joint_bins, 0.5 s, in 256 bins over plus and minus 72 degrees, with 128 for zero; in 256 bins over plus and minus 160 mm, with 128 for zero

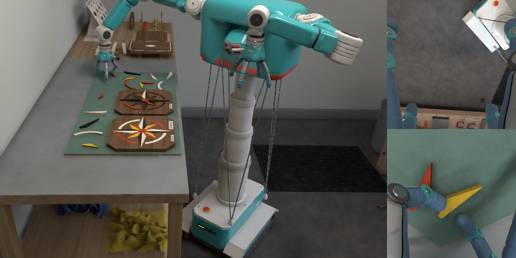R joints 31 101 -81 84 114 -43 23, 250 -686 27, -1 -1 -100, 74 -67 0, 19, tips 0 -16 111, 96 0 109, 0 16 111, -96 0 108. L joints 79 58 -54 113 -81 103 -18, 404 207 293, 0 0 -100, 0 -100 0, 126, tips 0 73 123, 73 0 123, 0 -73 123, -73 0 123. Torso joints 540. Base. Camera 1548 732 793, -73 -47 -50, -57 82 5

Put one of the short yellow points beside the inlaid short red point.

127 126 128 126 128 129 128 39 128 128 128 128 128 128 128 128 128 128 128 128 128 128 128 128 128 128 128 255 128 128 128 128 128 128 128 128 128 128 128 128 128 128 128 128
